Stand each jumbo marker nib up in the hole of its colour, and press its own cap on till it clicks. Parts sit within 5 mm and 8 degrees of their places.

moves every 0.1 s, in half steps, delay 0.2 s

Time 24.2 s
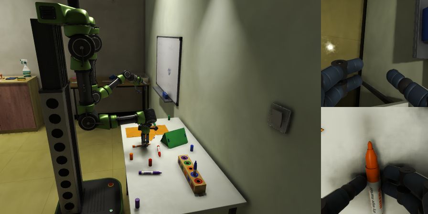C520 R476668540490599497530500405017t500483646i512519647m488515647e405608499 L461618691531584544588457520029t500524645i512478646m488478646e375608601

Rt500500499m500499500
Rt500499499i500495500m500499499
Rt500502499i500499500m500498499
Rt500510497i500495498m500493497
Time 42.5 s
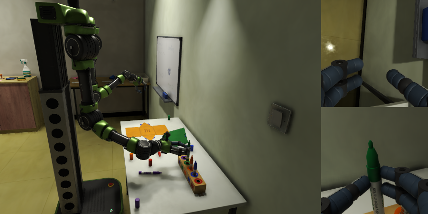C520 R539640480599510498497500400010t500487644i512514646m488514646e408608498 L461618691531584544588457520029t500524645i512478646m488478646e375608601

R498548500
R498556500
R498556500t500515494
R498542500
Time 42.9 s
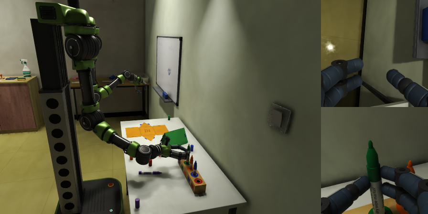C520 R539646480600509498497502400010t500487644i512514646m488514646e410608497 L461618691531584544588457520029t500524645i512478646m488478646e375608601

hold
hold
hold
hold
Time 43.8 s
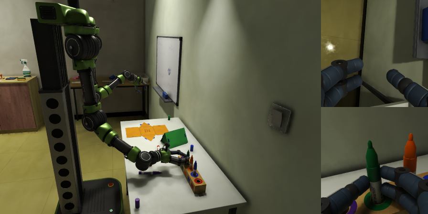C520 R539654480600509498497502400010t500487645i512514646m488514646e414608496 L461618691531584544588457520029t500524645i512478646m488478646e375608601

Rt500496500i500504500m500504500
Rt500492500i500506500m500507500
Rm500505500
Rm500503501
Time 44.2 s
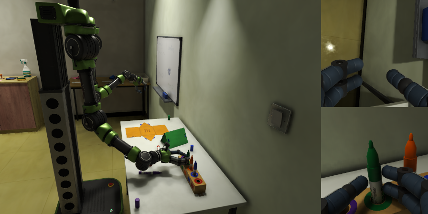C520 R539654480600509498497502400021t500481645i512519647m488519646e414608496 L461618691531584544588457520029t500524645i512478646m488478646e375608601

hold
R496498499
R482490501
R465480502502502502500
R444466508502502509500
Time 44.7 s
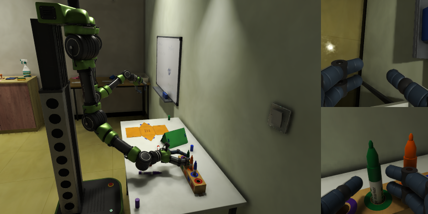C520 R538653480600509498497502400029t500476645i512522647m488522647e413608496 L461618691531584544588457520029t500524645i512478646m488478646e375608601

R434458518505504517500
R458462543510510536500
R495474570515516554500
R531484587518520566500
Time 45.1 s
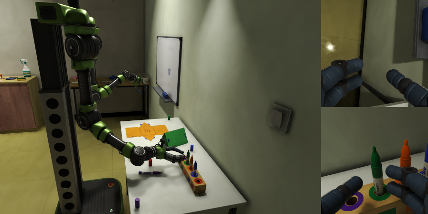C520 R530648482598518496495504400029t500476645i512522647m488522647e401608502 L461618691531584544588457520029t500524645i512478646m488478646e375608601

R548488594521522573500
R556492596525524576500
R558492596524524578500
R560494594524524580500
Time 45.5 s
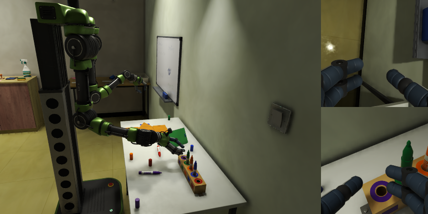C520 R536648497583554490482509402029t500476645i512522647m488522647e402608500 L461618691531584544588457520029t500524645i512478646m488478646e375608601

R560496594524526582500
R560498594523526584500
R562500597523526584500
R562502595524524582500
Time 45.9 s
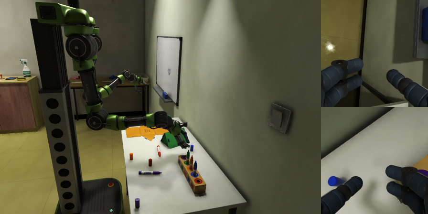C520 R545648512551586490465510407029t500476645i512522647m488522647e424607499 L461618691531584544588457520029t500524645i512478646m488478646e375608601

R559506590522522577500
R542516569517518560500
R524526545512512543500
R508526522508508524500
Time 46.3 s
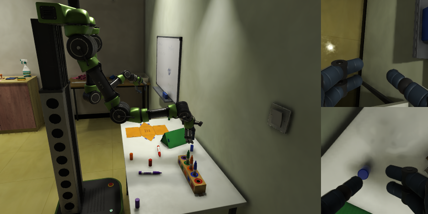C520 R554650526510599497451503413029t500476645i512522647m488522647e453595504 L461618691531584544588457520029t500524645i512478646m488478646e375608601

hold
hold
hold
hold
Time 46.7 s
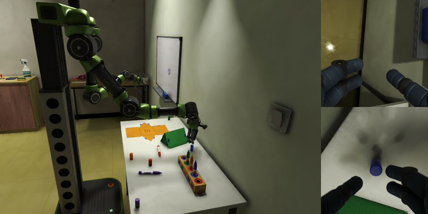C520 R555654529500600500448500415029t500476645i512522647m488522647e460591505 L461618691531584544588457520029t500524645i512478646m488478646e375608601

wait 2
R500512498
R498526498
R499538496498500500500
R498542498
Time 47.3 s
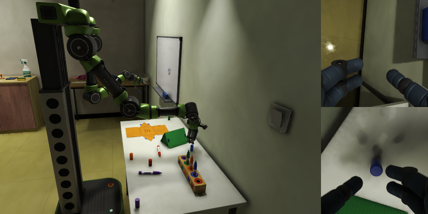C520 R555655529500600500448500415029t500476645i512522647m488522647e460591505 L461618691531584544588457520029t500524645i512478646m488478646e375608601

R498542498
R498536500
R498524500
hold
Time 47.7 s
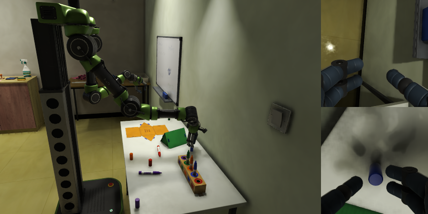C520 R555661529500600500448499415029t500476645i512522647m488522647e461590505 L461618691531584544588457520029t500524645i512478646m488478646e375608601

hold
hold
hold
Rt500504500i500495500m500494500
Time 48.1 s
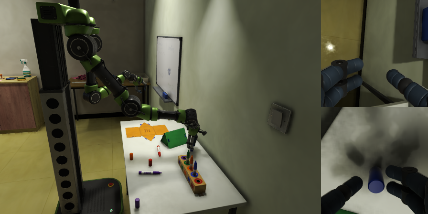C520 R555664529500600500448500415029t500476645i512522647m488522647e462590505 L461618691531584544588457520029t500524645i512478646m488478646e375608601

hold
Rt500504500i500495500m500494500
Rt500504500i500495500m500494500
Rt500504500i500495500m500494500
Rt500504500i500495500m500494500
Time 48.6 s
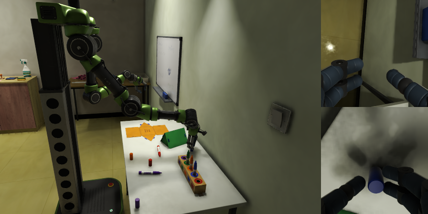C520 R555664529500600500448499415018t500481645i512517647m488516647e462590505 L461618691531584544588457520029t500524645i512478646m488478646e375608601

Rt500504501i500495500m500494500
Rt500499500i500495500m500499499
Ri500494500
Rt500508497i500496498m500493497
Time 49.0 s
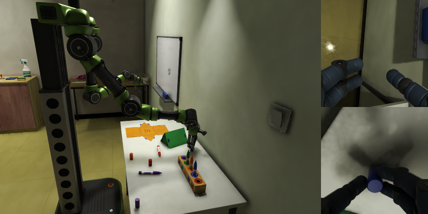C520 R555664529500600500448499415012t500483646i512513647m488512648e462590505 L461618691531584544588457520029t500524645i512478646m488478646e375608601

Rt500519492i500490495m500485494
Rt500524489i500487493m500482493
R498488498t500521490i500486493
R496466497i500485493m500482492
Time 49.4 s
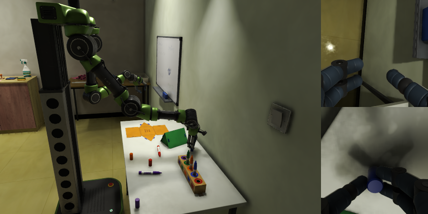C520 R555664529500600500448499415008t500486645i512511646m488511647e462590505 L461618691531584544588457520029t500524645i512478646m488478646e375608601

R497436485t500518492m500480491
R494402466
R492376442
R488358421498500502500t500520491i500484493m500479491
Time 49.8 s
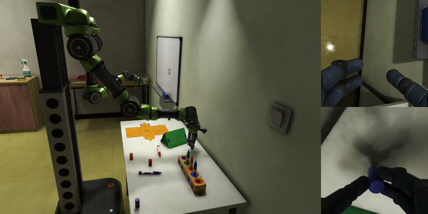C520 R555658528500600500448500415008t500486644i512510646m488512647e461591505 L461618691531584544588457520029t500524645i512478646m488478646e375608601

R486360400t500522489i500482491m500477489
R484372379t500525487i500480490m500475488
R483398361497500504500t500526486i500479489m500474487
R480428342495500503500
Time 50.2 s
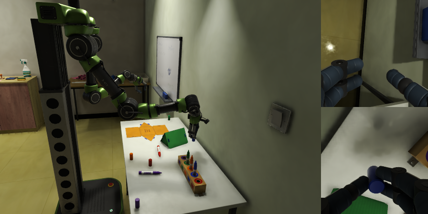C520 R553635513500600499448499415007t500486644i512510646m488512647e459592499 L461618691531584544588457520029t500524645i512478646m488478646e375608601

R480458332
R479482325495500503500
R480498323495500503500t500523489i500481491m500476488
R480508323495500503500t500517493i500486494m500480491
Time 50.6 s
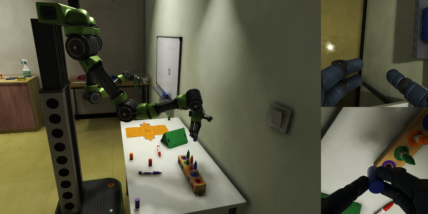C520 R550626487499600497448497415007t500487644i512510646m488511647e460591489 L461618691531584544588457520029t500524645i512478646m488478646e375608601

R480510342
R482510375t500518492
R487506414496500501500t500520491i500485493m500479490
Rt500518492i500486493m500481491
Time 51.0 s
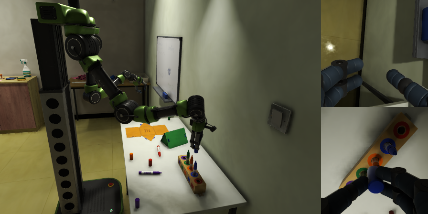C520 R548627464497600496448495415008t500486644i512510646m488511647e460589481 L461618691531584544588457520029t500524645i512478646m488478646e375608601

R495500481
hold
hold
hold
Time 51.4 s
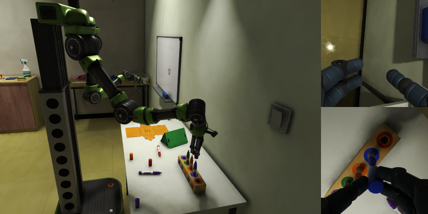C520 R547628456497600494448493415007t500486644i512510646m488511647e461587476 L461618691531584544588457520029t500524645i512478646m488478646e375608601

R498510502501500504500
R500524502501500508500
R500538502501500508500
R500546502
R498548502
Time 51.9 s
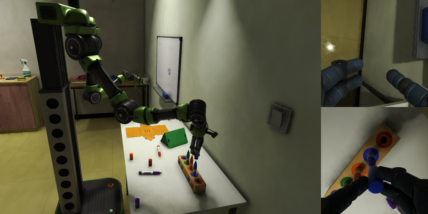C520 R547629456495600494448492415007t500486644i512510646m488511647e462586476 L461618691531584544588457520029t500524645i512478646m488478646e375608601

R498544502
R496540501
R498536502
R498534502
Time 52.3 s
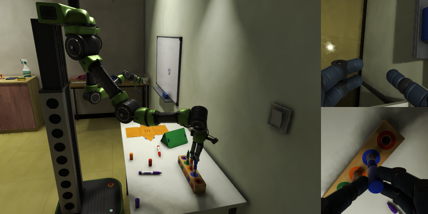C520 R547638456492600494448491415007t500486644i512510646m488511647e462586476 L461618691531584544588457520029t500524645i512478646m488478646e375608601

R496534501t500519491i500485493m500479490
R496534499t500522490i500484493m500477489
R496524499t500525487i500482492
R496500499t500526486i500481491m500476488
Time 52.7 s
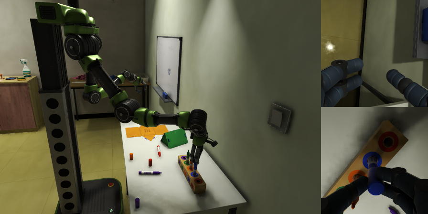C520 R547640456493600494448491415007t500486644i512509645m488511647e462586476 L461618691531584544588457520029t500524645i512478646m488478646e375608601

R494476501t500526486
R496472501
R496474499
Rt500521490i500485494m500479491
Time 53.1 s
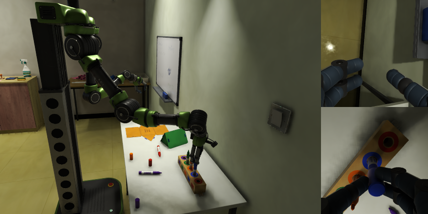C520 R547640456492600494448491415006t500487644i512509645m488512647e462586476 L462618691531584544588457520029t500524645i512478646m488478646e375608601

Rt500518492i500487495m500481492
hold
hold
hold
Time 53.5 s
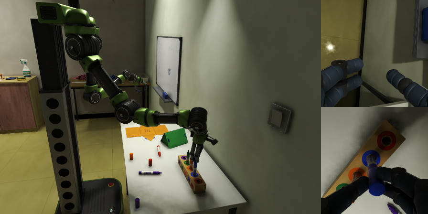C520 R547637456493600494448491415007t500486644i512509645m488512647e462586476 L461618691531584544588457520029t500524645i512478646m488478646e375608601

R498506502
R498512502
R498518502
R498520502
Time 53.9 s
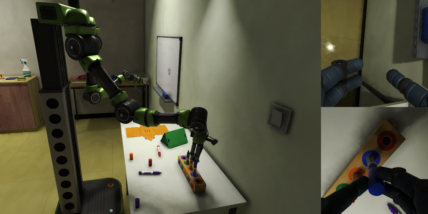C520 R547638456493600494448491415007t500486644i512509645m488512647e462586476 L461618691531584544588457520029t500524645i512478646m488478646e375608601

hold
hold
Rt500520491i500486494m500480491
Rt500523489i500484493m500478489
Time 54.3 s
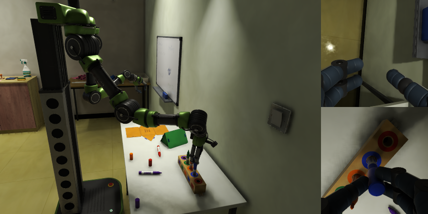C520 R547640456493600494448491415007t500486644i512509645m488512647e462586476 L461618691531584544588457520029t500524645i512478646m488478646e375608601

Rt500525487i500481491m500475488
Rt500526486m500474487
Rt500514494i500490496m500487495
Rt500499500i500500501m500500501
Rt500498500i500502500m500502500
Rt500498500i500503500m500503500
Rt500497500i500504500m500504499
Rt500492500i500510500m500511499
Rt500491501i500511501m500510499
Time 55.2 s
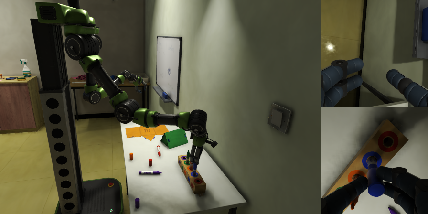C520 R547640456493600494448491415012t500484644i512511645m488514648e462586476 L461618691531584544588457520029t500524645i512478646m488478646e375608601

Rt500495501i500508501m500506500
Rt500499501m500501500
hold
R498488502498494502500
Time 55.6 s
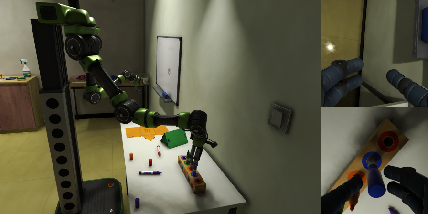C520 R547641456493600494448491415029t500476645i512522646m488523647e462586476 L461618691531584544588457520029t500524645i512478646m488478646e375608601

R497472506491486502500
R492456519480472500500
R483448538465454500500
R471452558456438498500
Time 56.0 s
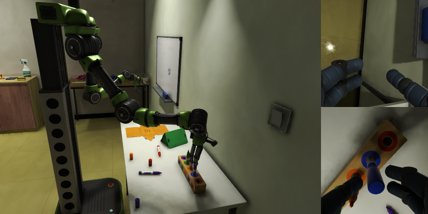C520 R547639456492599492452489413029t500476646i512522647m488523647e462586477 L461618691531584544588457520029t500524645i512478646m488478646e375608601

R464460575450428495500
R458472584448424493500
R454478585451422489500
R454480585454420485500
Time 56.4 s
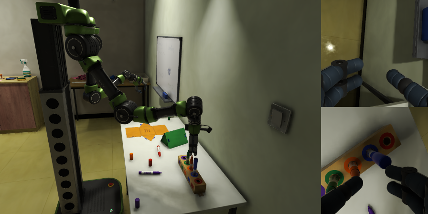C520 R543631466504593464486465407029t500477646i512522647m488523647e456593488 L461618691531584544588457520029t500524645i512478646m488478646e375608601

R452482583458418484500
R452484583462416483500
R453486581466414484500
R453488579470412484500
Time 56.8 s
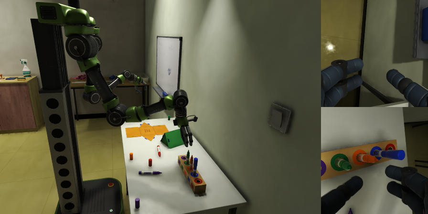C520 R537629477527583451518445418029t500477646i512522647m488523647e445600496 L461618691531584544588457520029t500524645i512478646m488478646e375608601

R453488577472410485500
R456490575476410487500
R456492575477408490500
R456494573479408492500
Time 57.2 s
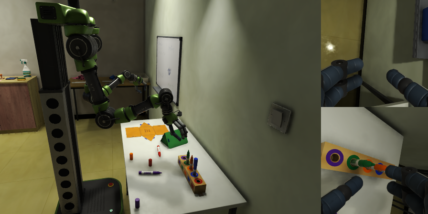C520 R531626490557571458546431445029t500477646i512522647m488523647e429606500 L461618691531584544588457520029t500524645i512478646m488478646e375608601

R456496573479408494500
R458496572478408498500
R460498572478408500500
R463498570475408502500
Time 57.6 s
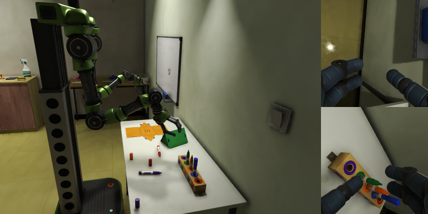C520 R524625504576564488563423486029t500477646i512522647m488523647e413608500 L461618691531584544588457520029t500524645i512478646m488478646e375608601

R463498570475408504500
R463498568473408505500
R463498570471408505500
R463500570469410504500
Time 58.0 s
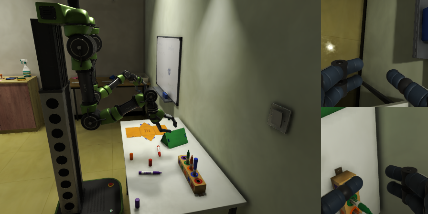C520 R518625516573566517560425529029t500477646i512522647m488523647e409608500 L461618691531584544588457520029t500524645i512478646m488478646e375608601

R463502570469410504500
R465504571467410502500
R465506571467410500500
R465508571466412498500
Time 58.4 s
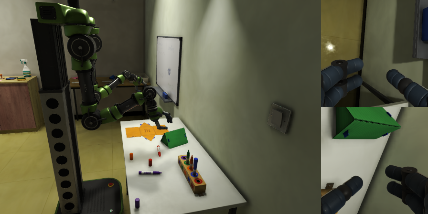C520 R512625528558572538538435566029t500477646i512522647m488523647e410608500 L461618691531584544588457520029t500524645i512478646m488478646e375608601

R465510571466412498500
R465514571466412496500
R467518571466412496500
R466522573467412494500
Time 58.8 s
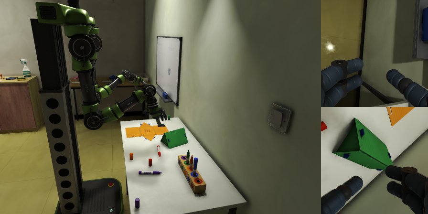C520 R506627540537580547499450586029t500477646i512522647m488523647e411608501 L461618691531584544588457520029t500524645i512478646m488478646e375608601

R464526573467410492500
R464530575469410490500
R464534575469410490500
R464538577472410489500
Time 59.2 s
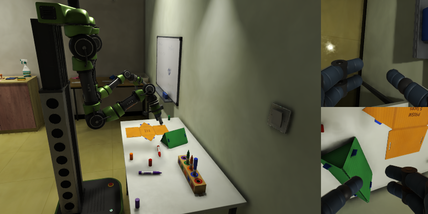C520 R501632552517588545455466583029t500477646i512522647m488523647e412608503 L461618691531584544588457520029t500524645i512478646m488478646e375608601

R464542577472410489500
R464548577474410487500
R463554579474410487500
R461560578474410485500
